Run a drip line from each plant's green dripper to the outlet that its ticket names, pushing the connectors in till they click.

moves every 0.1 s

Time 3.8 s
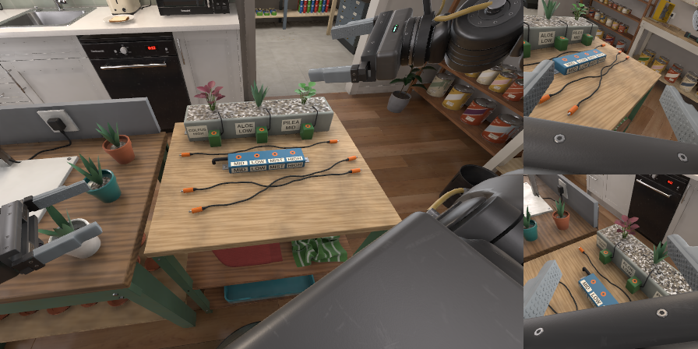C549 R524540358420529552544469585110e628557319 L425579299578507562563489423110e357603202

L500500500500500500482
L492499498499499501500
L479499496498496503464
L465498496495491508500
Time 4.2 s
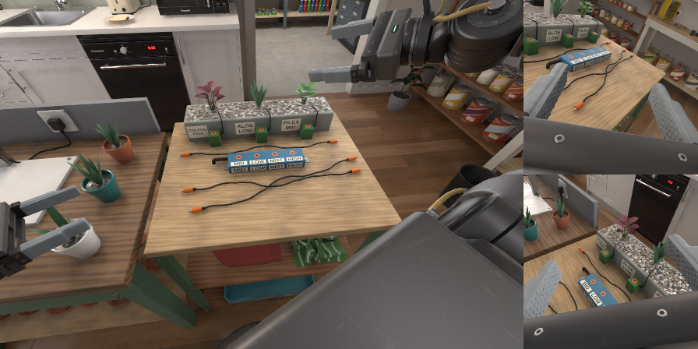C549 R524540358420529552544469585110e628557318 L420578298575511565566489426077e356601199

L456499497490484513472
L451498500486480516500
L449498502484478516479
L449496502483477514500
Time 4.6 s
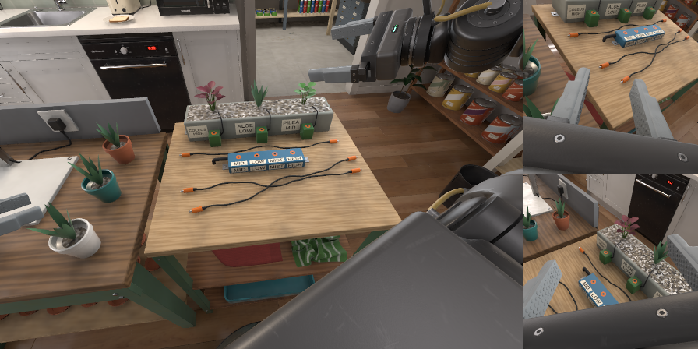C549 R524540358420529552544469585110e628557319 L399577299549539578586493449039e348584194

L449495499482476513492
L452495494481475511500e489446513
L457496489480475509500e491441511
L461497484482476507500e494444507
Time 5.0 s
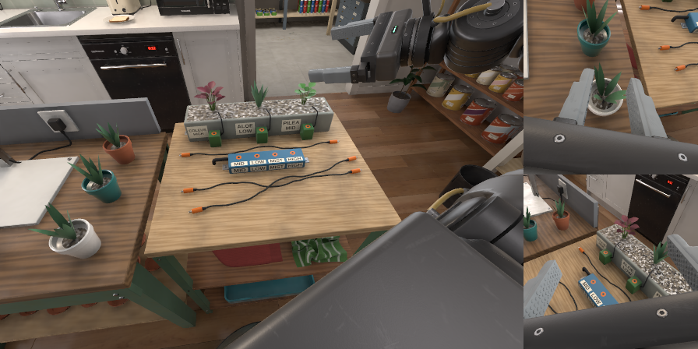C549 R524540358420529552544469585110e628557319 L380576295514565575599497484035e344563198

Re500499500 L467498482485480505500e498456503
L473499484490486503500e500469495
L478500489494492501500e501480491
L485501494e500492490
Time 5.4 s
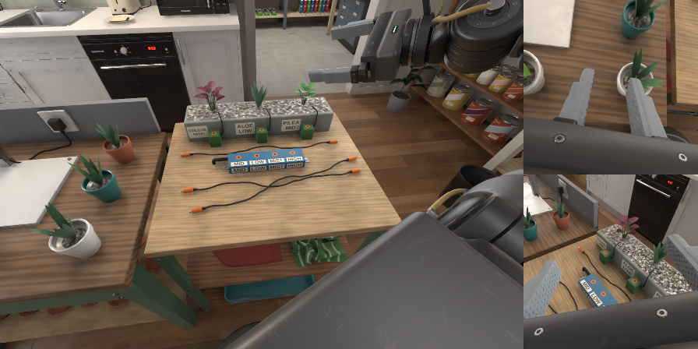C549 R524540358420529552544469585110e628557319 L369576290499574567600499502035e343549196

L493500498e501496495
Le500499498
hold
hold
hold
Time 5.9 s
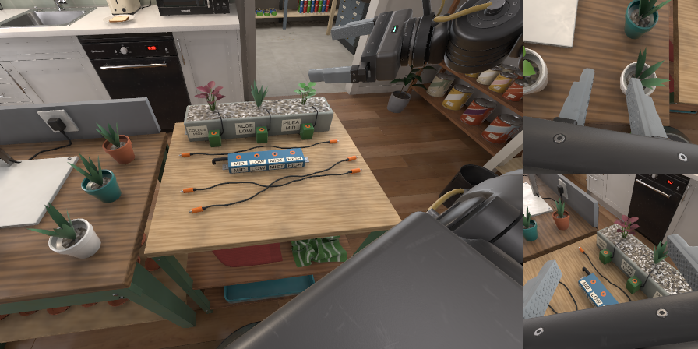C549 R524540358420529552544469585110e628557318 L368576289499574567600500502035e344549195

B500500499
B502500490
B506500475
R501500501 L501500502 B510500458
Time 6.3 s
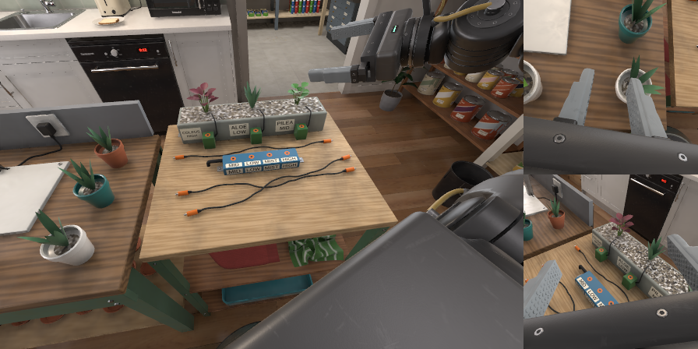C548 R524540358420529552544469585110e627557321 L368576289499574567600500502035e344549193

R502501502 B513499446
B516499436
L501499501 B518499430
B518499428
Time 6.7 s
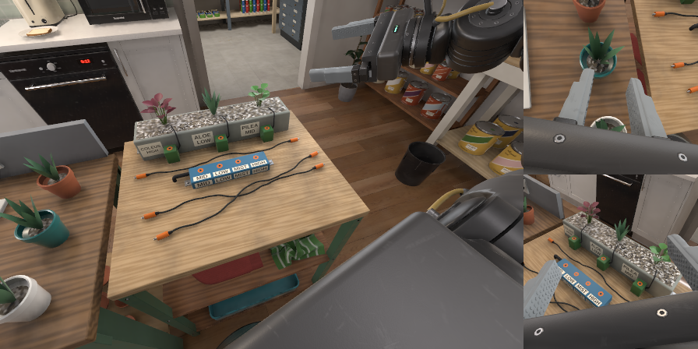C549 R525540357420529552544469585110e626558321 L369576290499574567600499502035e345549191

B516499432
B514499438
B512499450
L500500498 B509500463
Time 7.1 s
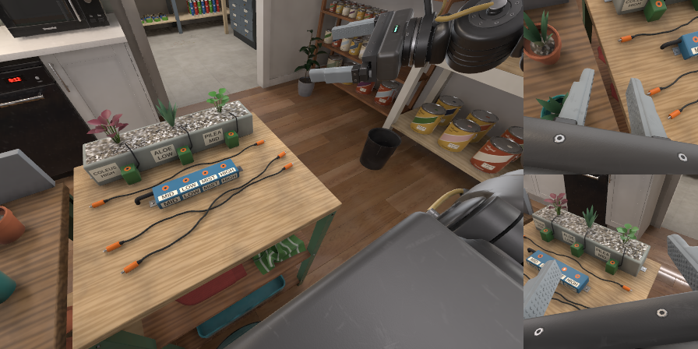C549 R525540357420529552544469585110e627558320 L369575290499574567600500502035e344549193

L499500498 B505500481
R498500499
R498499498 L499499497
hold
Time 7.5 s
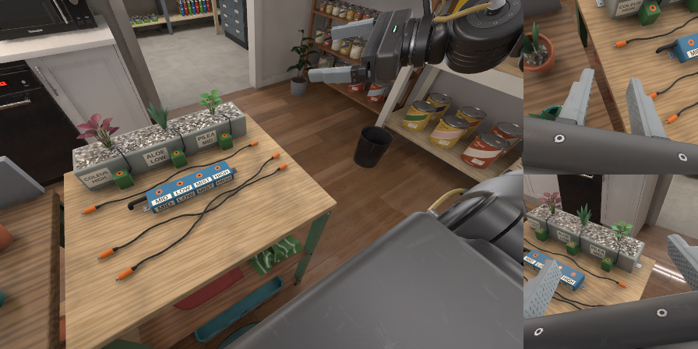C549 R524540357420529552544469585110e628557319 L368576289499574567600500502035e344549195

hold
hold
hold
hold
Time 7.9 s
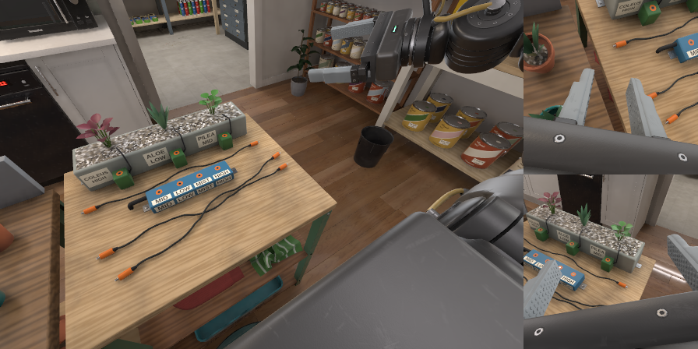C549 R524540357420529552544469585110e628557318 L368576289499574567600500502035e344549195

R501507511500500500492 L502504504500500501500e501497505
R501516524500500500484 L503508510499501503500e501494511
R501529535 L505511516497502508500e500490520
R499539540500500500485 L505513518495503512500e502485529
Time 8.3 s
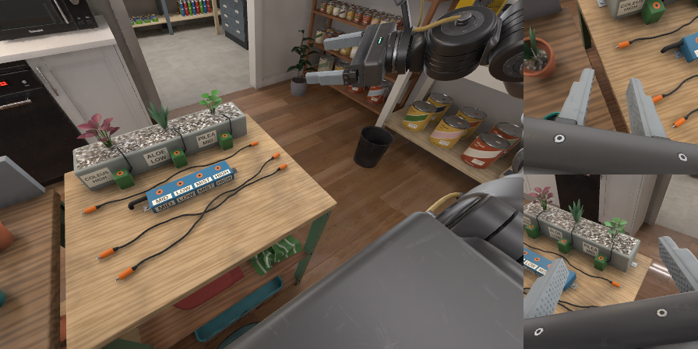C549 R524549368420529552543469585088e628563319 L370579294495576565600507500035e344547199

R497547537 L506513517493505516500e504481536
R495553530500500500492 L506512516490506519500e507472541
R492556519 L505511515488507519500e513462543
R489559509500501501492 L505511515487508519500e517460543
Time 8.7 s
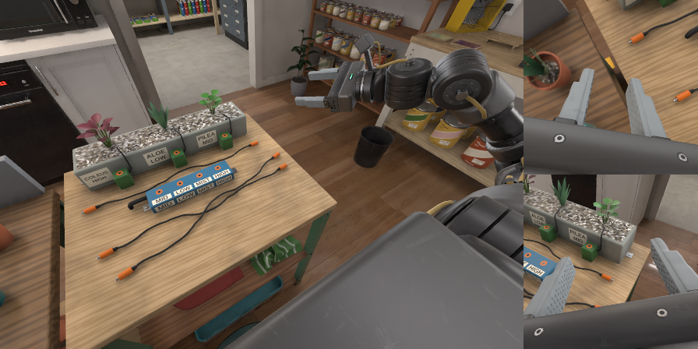C549 R522571379419530551543470585072e627576317 L372584301480581555594532487035e347535216

R486560500 L505511514486509518500e521463543
R483560494500500500492 L505512514485510517500e524468544
R479558489500499498500 L504512515484510516500e528470544
R475554487500499495492e480541495 L505513516483510515500e531471544
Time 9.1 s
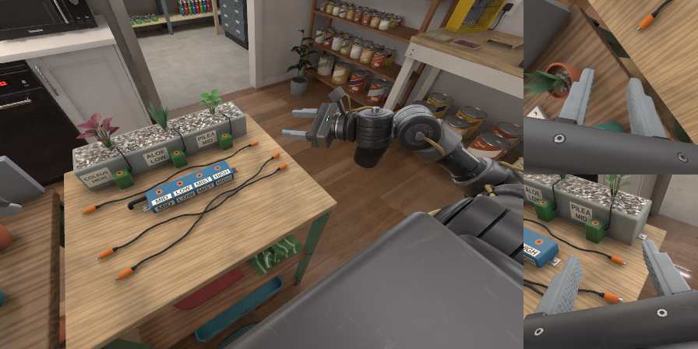C549 R514596376420531551543469585056e622594313 L374589307466585540581548466035e356521234

R469543488500497489500e475521516 L505512516484510513500e533474541
R465531491500496482493e468503538 L505511515485510511500e533478536
R467518493500495479500e461493550 L503510512486509510500e531483531
R473507494500495479500e457484553 L503509510488508508500e528487526
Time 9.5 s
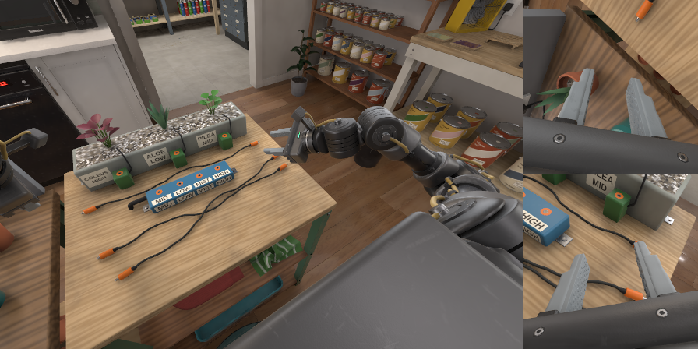C549 R500607372427549547529460587048e608599324 L376594313457586527567550445035e370512249

R479500495500495480500e454476553 L503507509490507506500e525490522
R482497496500495480492e451471550 L503506508491506506500e525491520
R486497494500495481500e457463543 L503506507491505505500e523493519
R490496493500496483500e471449536 L502506506492505505500e521495517
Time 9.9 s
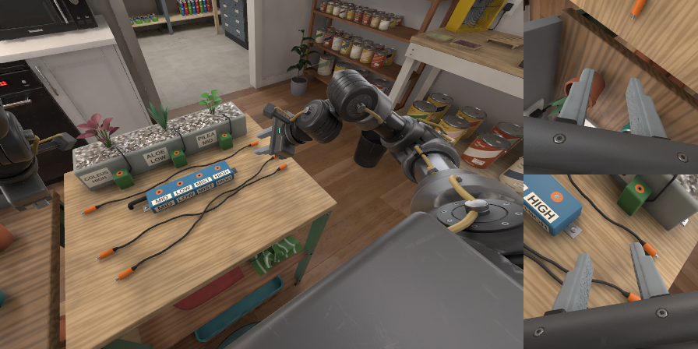C549 R493607370440567543511454588040e590588344 L377597316452586519558547433035e381508258

R494497492500496484500e479437530 L502505506493504504500e520497516
R496497491500496484500e479433525 L503504506493504504500e519499515
R496497491500496484495e474434520 L502504506492505504500e518502515
R498498491500496481500e468431516 L502507507490505504500e523502518
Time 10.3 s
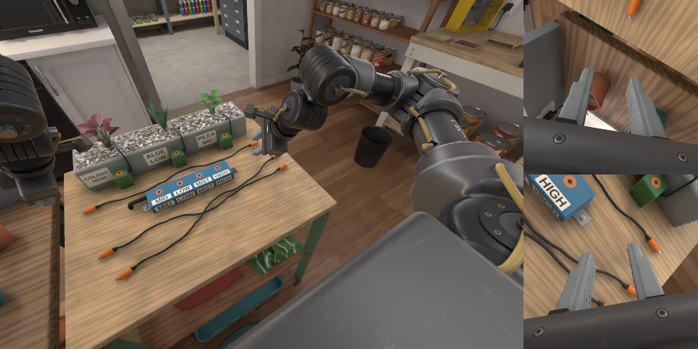C549 R491606367454579540496453588035e580562355 L378599319448585512550542424035e389508265

R502500490500495478500e462430511 L502508508489505505500e529502521
R506499490500494475500e456431505 L503508509488506505500e530506522
R506500498500493471500e447437500 L503510509485507506500
R503501511500492465500e432439494 L503512511481508506500
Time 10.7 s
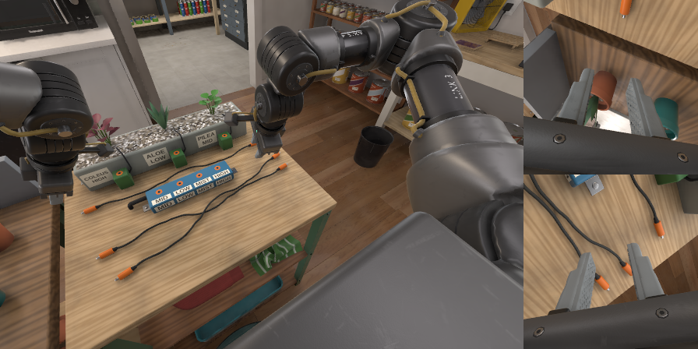C549 R493606365484591538470459586035e562534358 L379603323442581500540529413035e401511274

R498502525500492462500e420449488 L501516512478508505500
R495503535500492462500e414463482 L499519511478507503500
R497504540500492463500e413478477 L497522510482505502500
R501505543501492465500e414492473 L496524508487504501500
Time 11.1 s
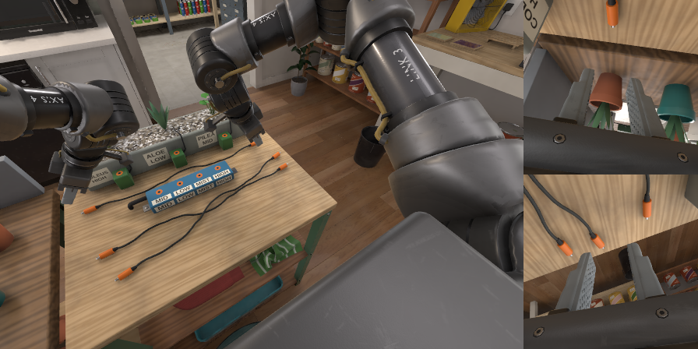C549 R492607380529588538444483581035e528518350 L378611327438577483531504405035e416525286

R499509544501492470500e419507472 L499524507493502501500
R494515544500494476500e429528477 L503522508
R487524535500496485500 L507520508500500500500
R482531521 L508517508
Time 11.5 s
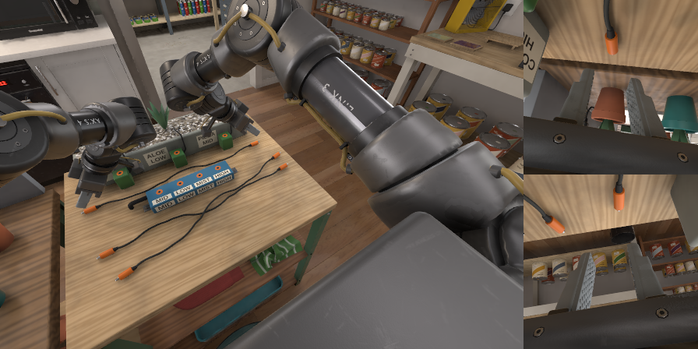C549 R489614396550576541436500577035e500526341 L380620330438576480530500405035e421538290

R485532509 L508513506
R491528502500499500500 L506510504
R497518499 L503505501
R499508499
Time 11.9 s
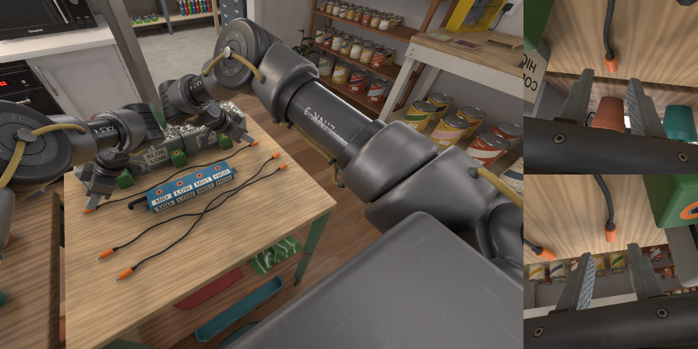C549 R485623397550576542436500577035e493538340 L382624332438576480530500405035e423544291

L500500500
R500501499
hold
hold
R504507503500499500500 L495506498500499500500
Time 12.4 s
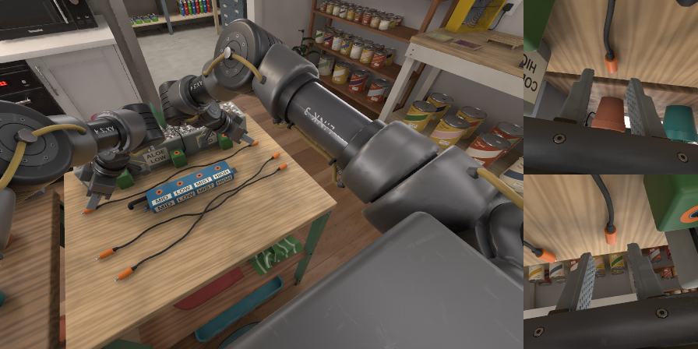C549 R485623397550576542436500577035e493538340 L382624332438576480530500405035e423544291

R509514507 L490512496500497500500
R510518509500498500500 L488515496500497500500
R508517509 L489515497500497500500
R506514506 L492512497
